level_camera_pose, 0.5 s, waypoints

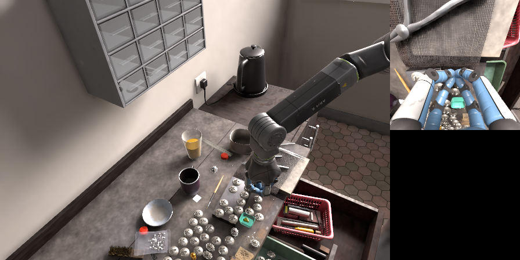R 136 703 484, 0 100 0, 16 0 -99, 4, tips 0 -11 146, 9 -1 146, 0 9 146, -9 -1 146. Camera 1515, -7 66 75, 99 10 0
R534676371500600500516500401004t500500500i500500500m500500500r500500500

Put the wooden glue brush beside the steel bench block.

R537678375500600500516500401004t500501500i501501500m500501500r499501500
